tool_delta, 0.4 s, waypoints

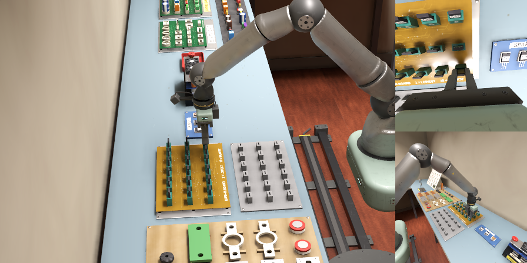R -20 1125 1745, 0 100 0, -4 0 100, 19. Base. Camera 1984, -2 53 85, 100 4 0

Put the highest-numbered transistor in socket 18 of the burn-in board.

R500500498500500500515 B500500500
